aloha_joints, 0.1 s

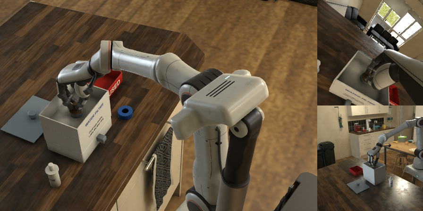R joints 12 3 111 21 37 -56, 640 -41 173, 6 1 -100, 97 23 6, 3, tips 22 56 175, 33 81 177, 8 79 176, -14 59 82, -31 58 74. Torso joints 528. Base. Camera -265 636 1279, 44 -55 -71, -78 -63 0
[0.212, 0.058, 1.936, 0.375, 0.647, -0.983, 0.02, 0.022, 0.056, 0.175, 0.033, 0.081, 0.177, 0.008, 0.079, 0.176, -0.014, 0.059, 0.082, -0.031, 0.058, 0.074, 0.528, 0.000, 0.000, 0.000]

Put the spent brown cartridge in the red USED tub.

[0.211, 0.056, 1.928, 0.363, 0.656, -0.975, 0.00, 0.025, 0.083, 0.163, 0.030, 0.066, 0.172, 0.008, 0.069, 0.171, -0.015, 0.059, 0.080, -0.030, 0.059, 0.072, 0.528, 0.000, 0.000, 0.000]
